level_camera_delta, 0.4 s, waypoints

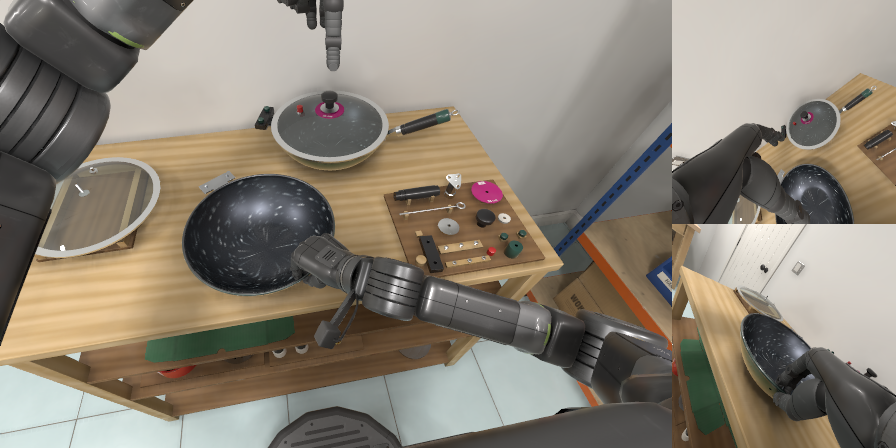R -58 546 301, -26 94 23, -70 -35 63, 0, tips 16 40 124, 24 53 126, 6 51 124, -10 43 56, -22 42 51. L -14 183 436, 0 100 0, 17 0 -98, 96, tips 15 12 123, 23 -106 124, 6 -106 125, -10 -40 66, -22 -39 60. Base. Head -10 52. Camera 630, 0 79 61, 100 0 0

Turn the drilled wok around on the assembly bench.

R466501462500534499500t503527487i495483492m499490495r500499500l501500500 L500500500500500500500t500500500i500500500r500500500l500499501 B500500500
